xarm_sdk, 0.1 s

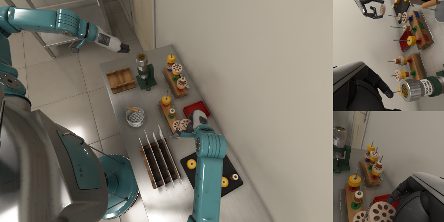R 532 -77 208, -17 25 -95, 83 56 0, 32, tips 15 14 125, 15 78 126, 6 44 69. L 474 350 272, 58 32 -74, -50 87 -1, 14, tips 15 -26 125, 16 -67 126, 6 -44 74. Base. Camera 317 -204 822, 26 32 -91, 84 -53 5
right.set_servo_cartesian([531.5, -76.9, 207.5, 180.0, -17.9, 124.2])
right.set_gripper_position(280)
right.move_thumb(14.5, 14.0, 124.6)
right.move_index(15.0, 77.7, 125.9)
right.move_middle(6.2, 43.5, 69.0)
left.set_servo_cartesian([474.4, 349.5, 271.6, -179.0, 41.9, -149.4])
left.set_gripper_position(124)
left.move_thumb(15.4, -26.3, 124.7)
left.move_index(15.8, -67.2, 125.7)
left.move_middle(6.4, -43.5, 74.0)
base.move(0.0, 0.0, 0.0)

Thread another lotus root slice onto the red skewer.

right.set_servo_cartesian([540.9, -26.3, 222.0, 179.6, -18.3, 121.9])
right.set_gripper_position(150)
right.move_thumb(14.4, 18.0, 124.5)
right.move_index(15.2, 73.7, 125.7)
right.move_middle(6.2, 43.5, 68.9)
left.set_servo_cartesian([474.3, 349.4, 271.6, -178.9, 41.9, -149.4])
left.set_gripper_position(128)
left.move_thumb(15.5, -26.1, 124.7)
left.move_index(15.6, -66.9, 125.6)
left.move_middle(6.2, -43.7, 74.3)
